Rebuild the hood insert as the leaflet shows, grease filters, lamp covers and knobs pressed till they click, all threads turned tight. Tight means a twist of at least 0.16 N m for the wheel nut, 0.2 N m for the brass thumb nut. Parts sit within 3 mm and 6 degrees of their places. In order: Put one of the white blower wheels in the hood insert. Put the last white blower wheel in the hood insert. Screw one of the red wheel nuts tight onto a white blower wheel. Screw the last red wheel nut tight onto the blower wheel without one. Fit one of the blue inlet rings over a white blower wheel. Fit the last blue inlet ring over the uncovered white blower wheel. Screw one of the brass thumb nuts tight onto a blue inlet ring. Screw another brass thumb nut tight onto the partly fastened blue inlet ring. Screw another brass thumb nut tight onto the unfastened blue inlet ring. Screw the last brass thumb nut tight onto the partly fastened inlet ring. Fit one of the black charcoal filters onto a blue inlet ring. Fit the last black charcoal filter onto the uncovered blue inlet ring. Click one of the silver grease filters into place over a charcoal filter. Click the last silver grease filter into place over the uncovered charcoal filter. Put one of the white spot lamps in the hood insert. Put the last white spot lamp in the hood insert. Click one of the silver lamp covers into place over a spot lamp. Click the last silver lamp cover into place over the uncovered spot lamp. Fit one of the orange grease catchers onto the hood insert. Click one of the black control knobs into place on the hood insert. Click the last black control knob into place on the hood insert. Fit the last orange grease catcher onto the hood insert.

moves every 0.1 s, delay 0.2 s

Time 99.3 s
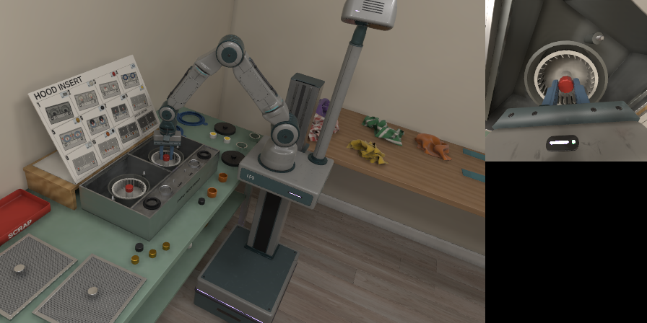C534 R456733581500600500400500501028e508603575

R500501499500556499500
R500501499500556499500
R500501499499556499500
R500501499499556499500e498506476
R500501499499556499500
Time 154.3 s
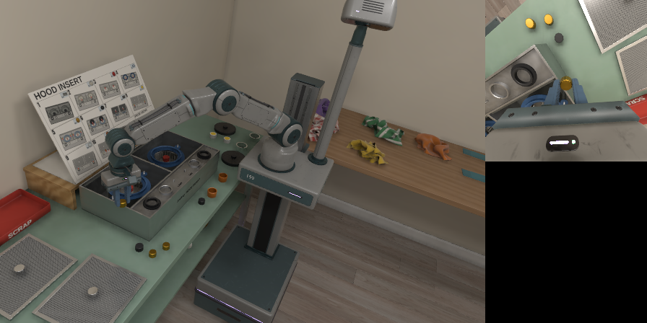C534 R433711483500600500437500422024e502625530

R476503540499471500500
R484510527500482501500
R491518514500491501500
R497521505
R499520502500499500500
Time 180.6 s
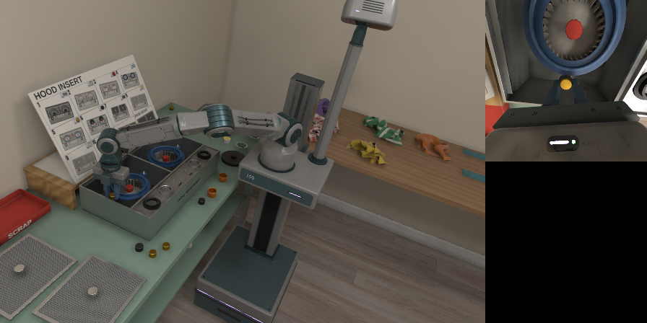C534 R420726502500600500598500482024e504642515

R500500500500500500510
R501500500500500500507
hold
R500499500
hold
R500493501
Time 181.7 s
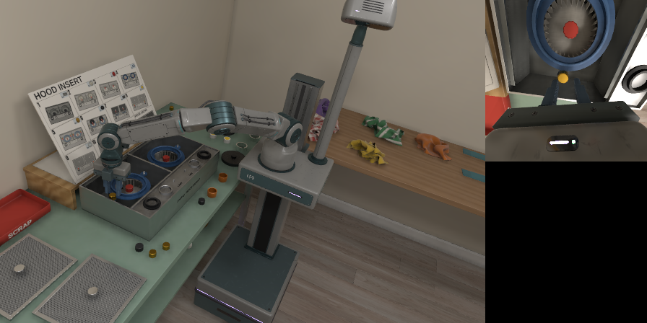C534 R423718499500600500599500489044e507637514

R534491466500460500500
R532495468500457500500
R530497471500457500500
R529499472500457500500
R528500472500457500500
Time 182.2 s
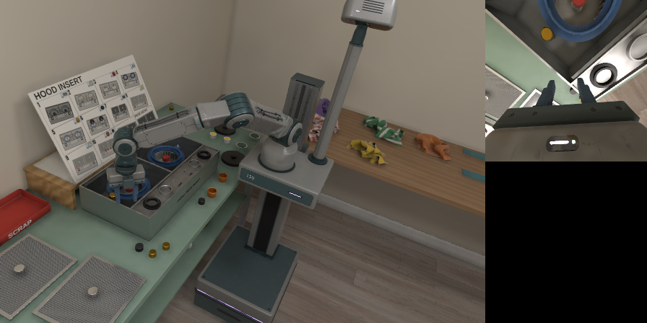C534 R440714483499600500582500558044e520626509

R528500472500457499500
R528501472500456499500
R529504471500456500500e513496493
R529512471500457500500
R529521472500459500500
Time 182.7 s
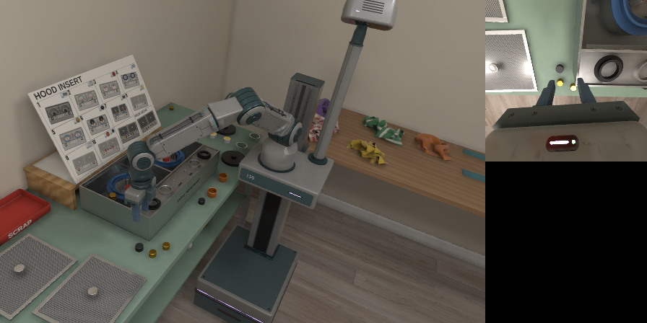C534 R456714467500600500514500599044e527622507

R522530478500465500500
R514535486500472500500
R506533494500483500500
R501524498499492500500
R500513500
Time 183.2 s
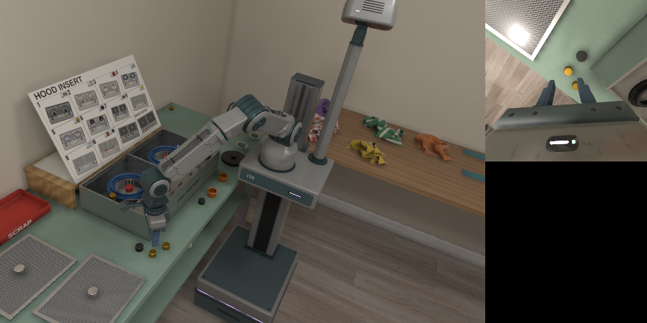C534 R466730457500600501457499590044e527627503

hold
hold
hold
R499510503
R498519505
R498523505
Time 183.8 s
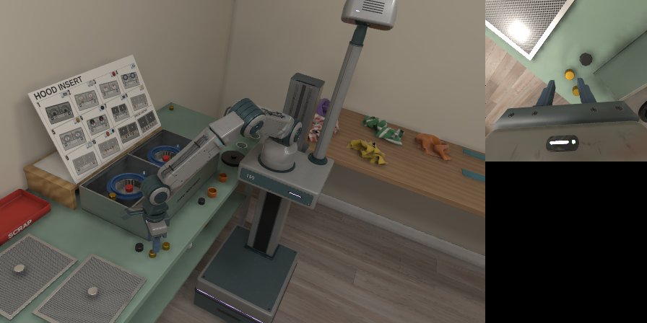C534 R466733457500600500455500589044e526629502

R499520504
R499517502
R499513501
R499507500
hold
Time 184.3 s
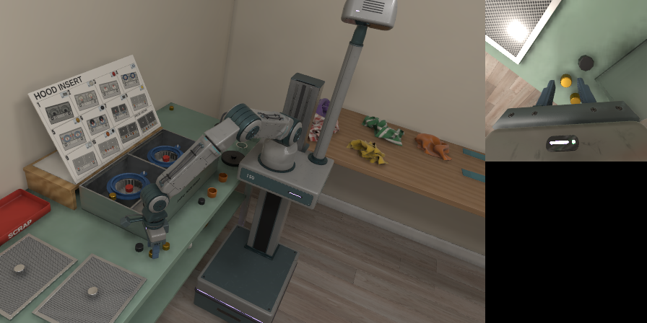C534 R465744459500600500455500589044e524634501

hold
R501500500500500499460
R501500500500500499460
R500500500500500500471
hold
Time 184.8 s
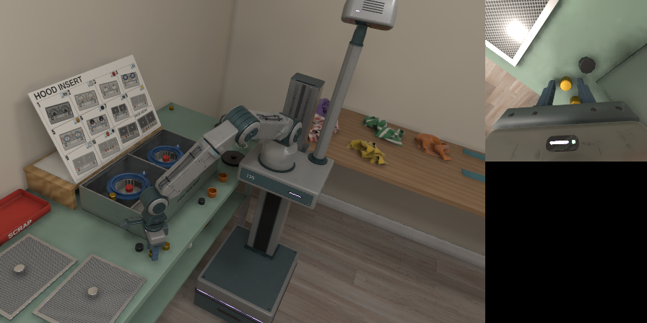C534 R465745459500600500455500589024e523635501

hold
hold
R500491500
R500480500
R500466500
R500455501
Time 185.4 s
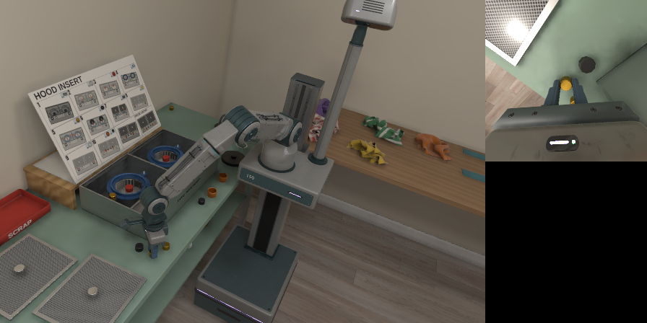C534 R465743459500600500455500589024e524633502

R499446501
R499445504
R496455513500496500500
R492468525500491500500
R487482540500481500500
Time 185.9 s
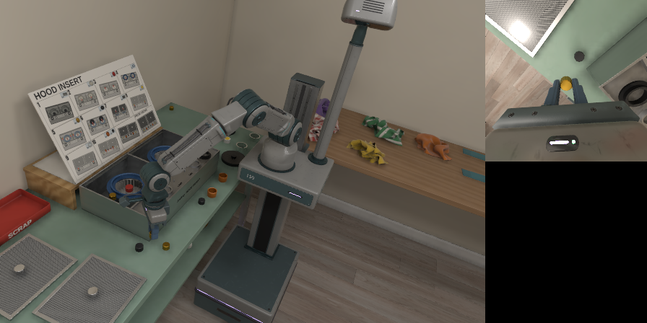C534 R465720460500600500455500589024e528621507

R485492550500471500500
R484498553500464500500
R484499550500460500500e487486529
R485500547501457500500
R487500544501457500500
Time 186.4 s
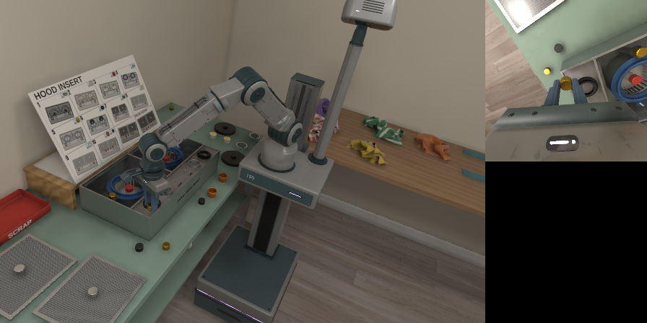C534 R458711484500600499418500557024e523608524

R487500543500457501500
R487499542500457501500
R487500542500458500500
R487501542500458500500
R487502544500457500500
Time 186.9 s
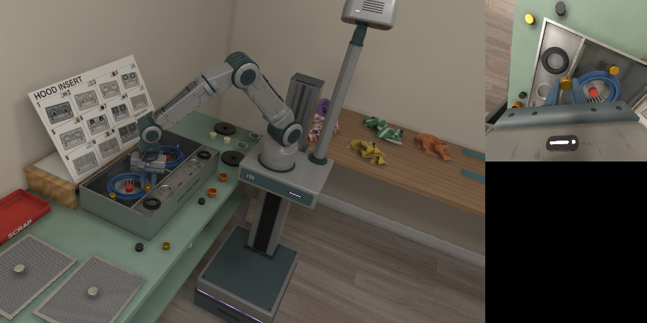C534 R450711507500600500402500481024e516603540

R486502547500457500500
R485504550500459500500
R484507551500463500500
R487511544500471500500
R490514534500480500500
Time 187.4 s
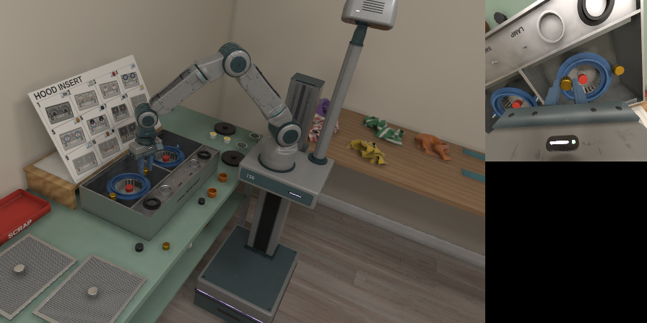C534 R443713532500600500444500417024e509603559

R495516519500489500500
R497515507
R500510501500499500500
hold
hold
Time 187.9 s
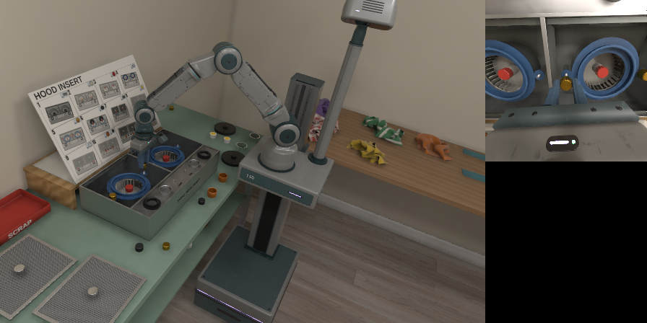C534 R439720545500600500467500406024e504607565

hold
R500500499
R501502499
R501504499
R501505499
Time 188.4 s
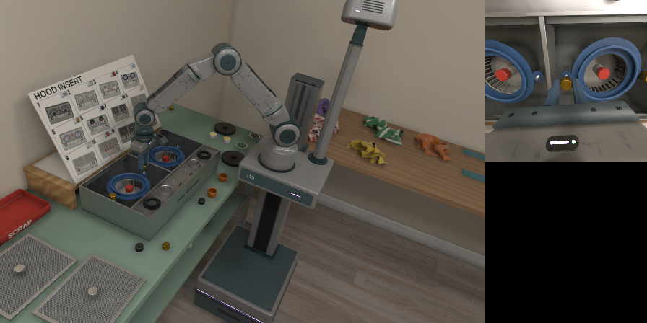C534 R439721545500600500467500406024e504607565

R501505500
R501505500
R500505500
R500506500
R500506500
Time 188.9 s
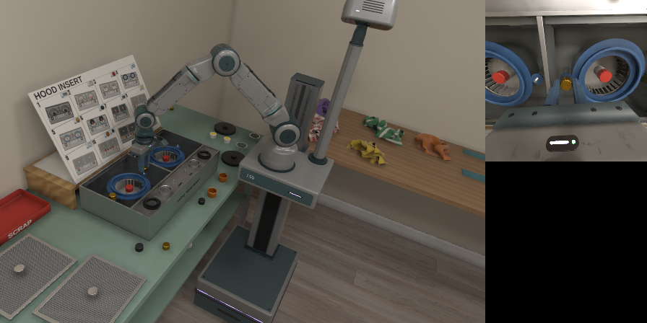C534 R440724545500600500467500406024e503608564

R500505500
R500504500500499501500
hold
R499502500
hold
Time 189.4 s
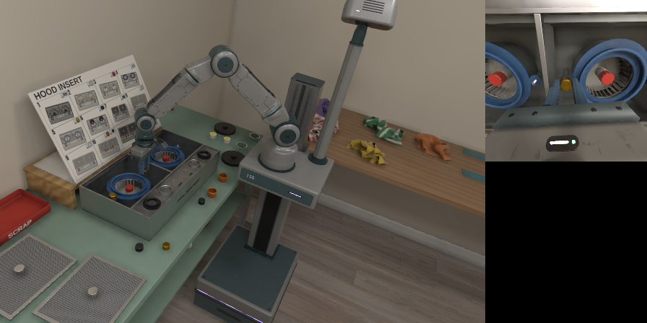C534 R440726545500600500468500405024e502609564

hold
R499501500499524500500
R499501500499548500500
R499501499500557500500
R499501499500558500500e505501477
R499501499500558500500
R499501499500558500500
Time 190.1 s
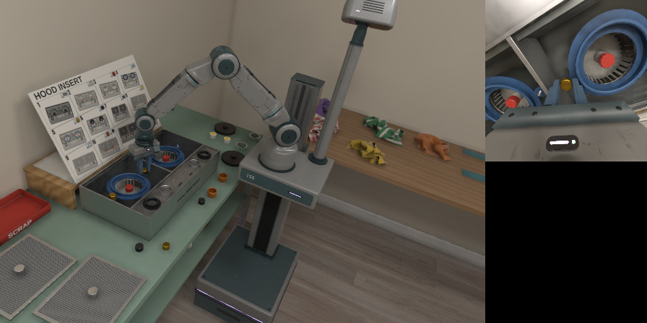C534 R440726545500600500423500436024e503609559

R499501499500558500500
R499501499500558499500
R499501499499558499500
R499501499499558500500
R499501499500558500500e504507476
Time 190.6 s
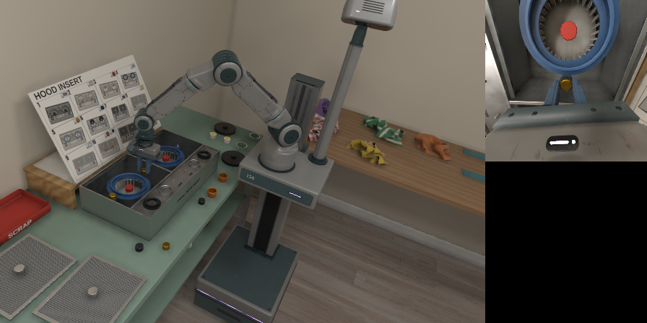C534 R440726545500600500412500547024e506610546

R499502499500558499500
R499502499500558499500
R499502499500558500500
R499502498499558500500
R499502498499558500500
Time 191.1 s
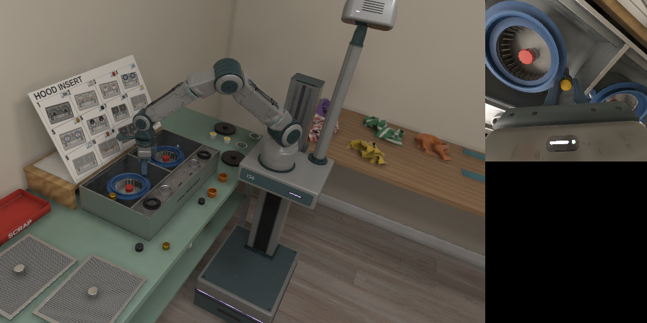C534 R440726545500600500499500600024e509614535

R499502498500558500500
R499502498500558500500e503513478
R499502498499557500500
R499502498499557500500
R499502498500558499500
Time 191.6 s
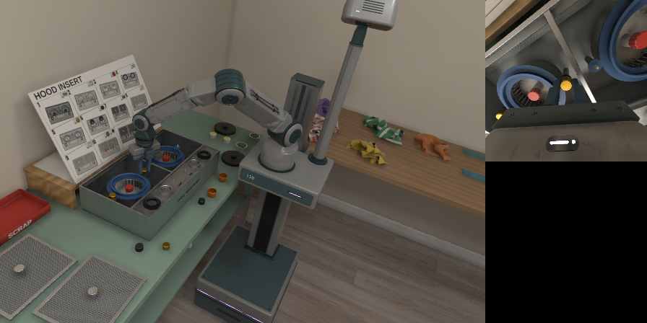C534 R440726545500600500581500558024e510618527

R500502498500558499500e503517481
R500502498500558500500
R500502498500554500500
R500502498500534500500
R500502498500513500510
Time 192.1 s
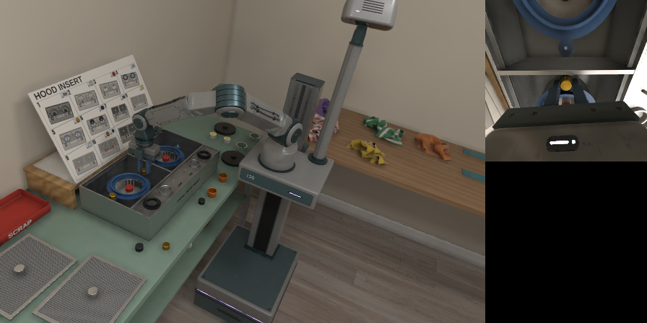C534 R440726545500600500586500448024e512626516

R500502498499503500506
R500502499
R500500501500500500500
R500499501500496500500
R500498500500477500500
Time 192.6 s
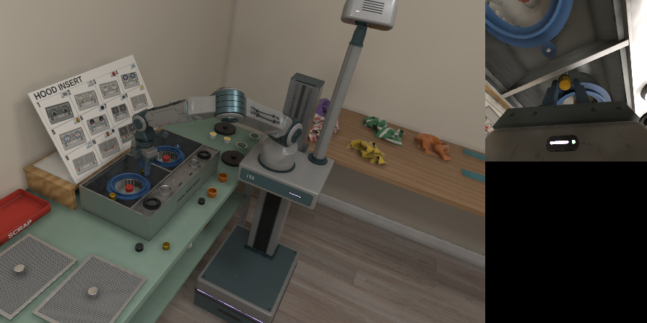C534 R440726544500600499573500432030e512627515

R500496500500457500500
R500496500500448501500e499488512
R500498500500446501500
R500499500500445501500
R499499500500445500500
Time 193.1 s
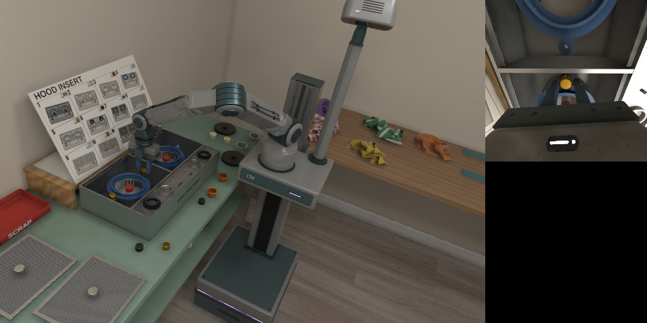C534 R440725544500600500599500488030e512622521

R500500501500446500500
R500500500500446501500
R500500500500446501500
R500499500500446501500
R500500500500445500500
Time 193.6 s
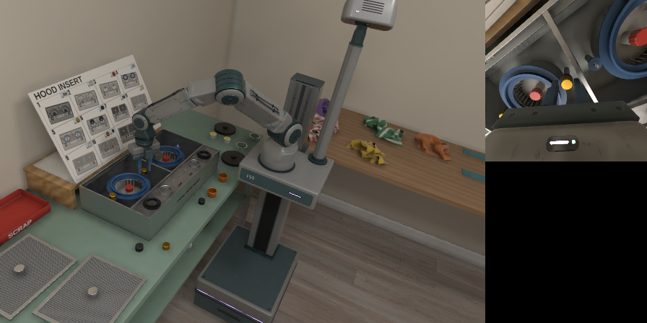C534 R439725545499600500562501579030e510615531

R500499500500445500500e497493515
R500499500500446501500
R500500500500446501500
R500500501501446500500
R500500501501446500500
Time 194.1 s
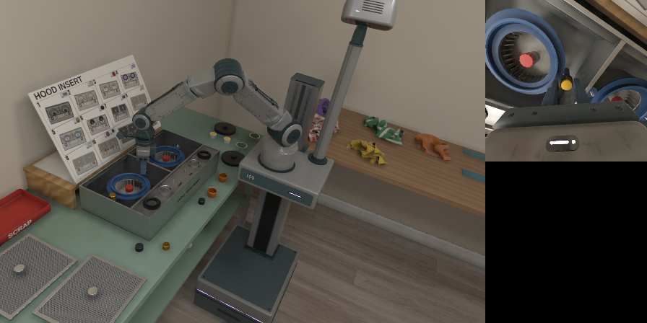C534 R439725544500600499475500597030e508612538

R500500500500446500500
R501500500500445500500
R500499500500445501500
R500499500500446501500
R500499500500446500500
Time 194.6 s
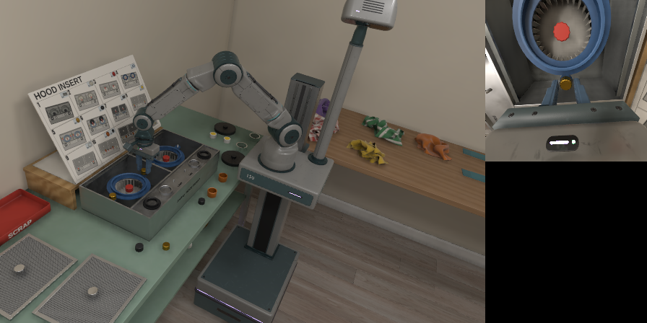C534 R440725545500600500402500519030e506609550

R500500500500446500500
R500500500500446500500
R500501501500446500500
R500502501500446500500e495502516
R500504500500449500500
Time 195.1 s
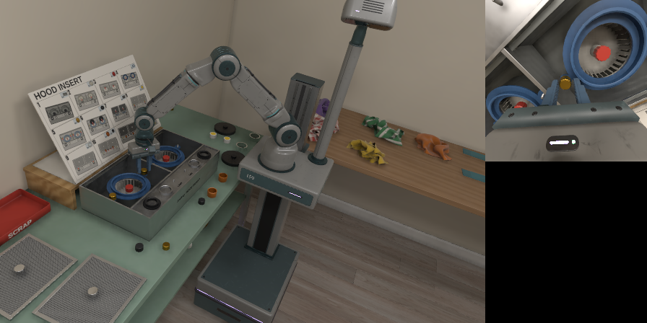C534 R439725544500600500432500427030e503609561

R500503499499468500500
R500501500499489500500
hold
hold
hold
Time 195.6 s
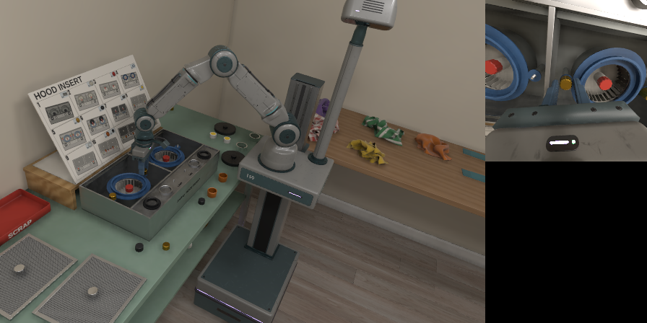C534 R439726545500600500484500401030e502609565

R500500500500500500470
hold
hold
hold
R500500500500504500500
R500500500500523500500
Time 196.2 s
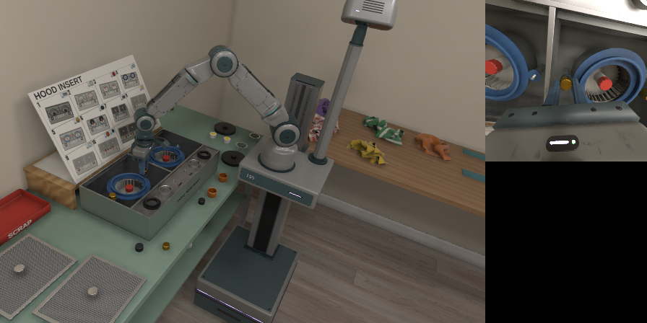C534 R439726545500600500484500401024e502609565

R501500500500543500500
R501500499500552500500
R500500499500554500500
R500500499500554500500
R500500498500554499500
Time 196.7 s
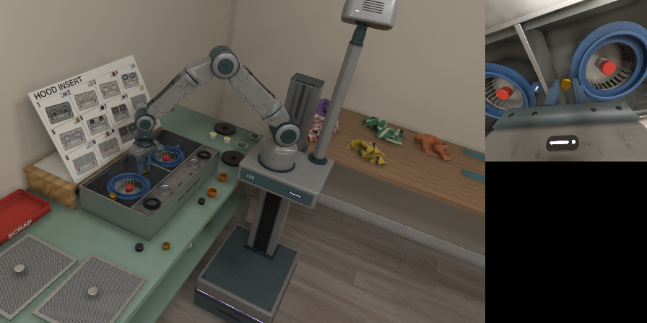C534 R439726545500600500429500430024e503609558

R500500498500554499500e504502477
R500500498500554499500
R499500498500555500500
R499500498500555500500
R499500498500554499500
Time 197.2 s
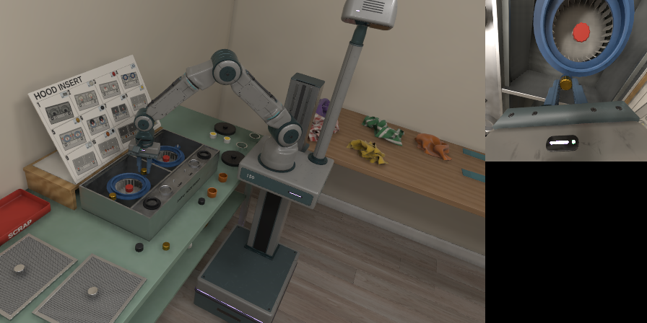C534 R440726545500600500403500523024e506610548

R499501498500554499500
R498501498499554500500
R498501498499554500500
R498501498500554500500e504509478
R498501498500554500500
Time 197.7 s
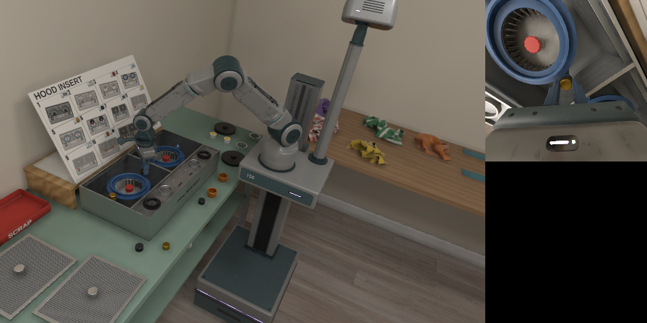C534 R440726545500600500469500595024e508612538

R498501498500554500500
R498501499500554500500
R498501499500555500500
R498501499500555500500
R499501499500554500500e504514480
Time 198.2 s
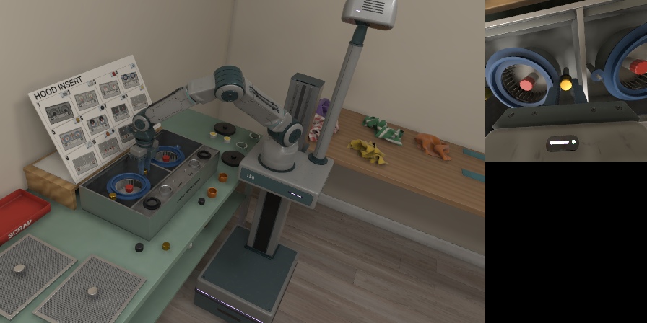C534 R440726545500600500564500577024e510617528

R499501499500554500500
R499501499500554499500
R499501499500554499500
R500502499500555499500
R500502499500551499500
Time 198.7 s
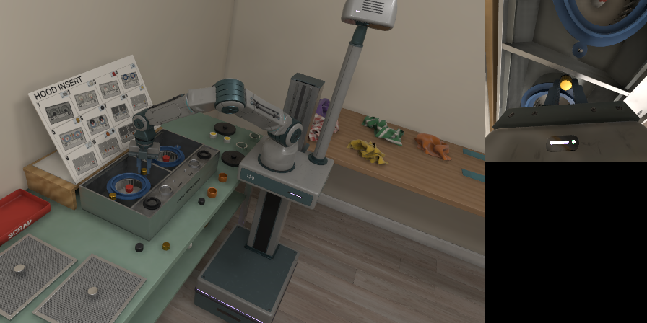C534 R440726545500600500599500486024e512624519

R500501499500532499500e502511489
R500501499500511500510
R500501499500501500506
hold
hold
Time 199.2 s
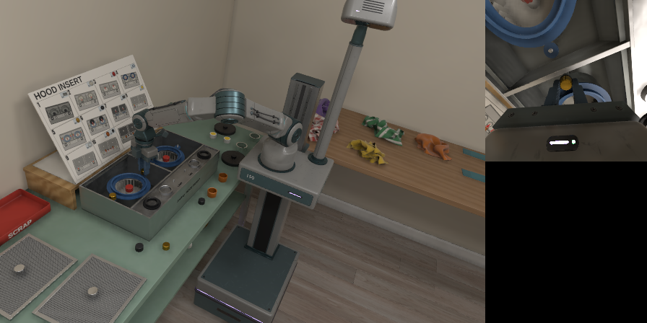C534 R439726544499600500574501433034e513628514

R501500500500496500500
R501498500500478500500
R500495501500457500500
R500496501500447500500
R500498501500446500500
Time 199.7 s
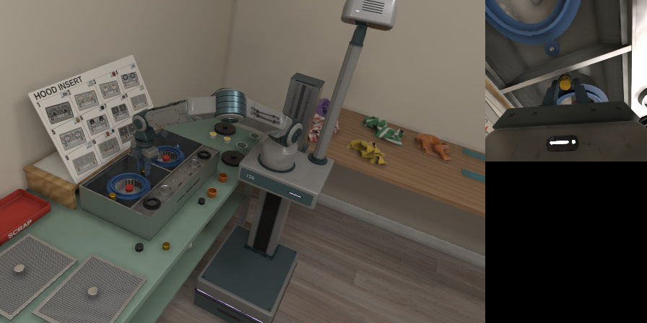C534 R440726544499600500583500444030e512627516

R500500500500446501500
R500500500500445501500e498489514
R500499500500445500500
R500499500500446500500
R500500500500446501500
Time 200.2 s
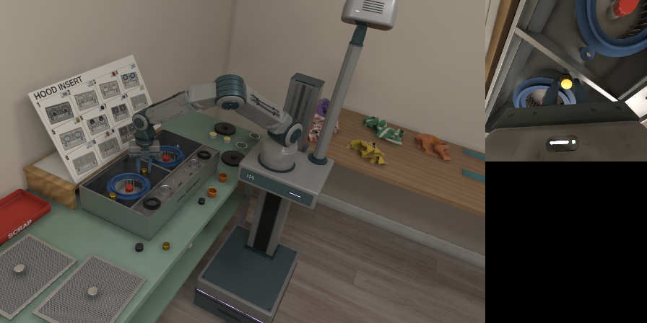C534 R440725545500600500587500549030e511618526

R500500501500446501500
R500500500500445500500
R500499500500445500500
R500499500500446500500
R500499500500446501500
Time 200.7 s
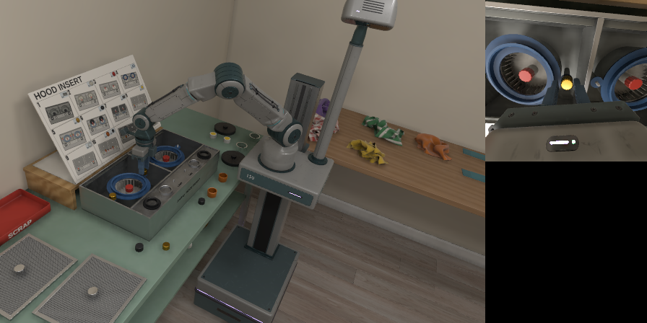C534 R439725544500600500514500599030e509613534

R500500500500446501500
R500500501500446501500e497496515
R500500501500446500500
R500500500501445500500
R500500500500445501500
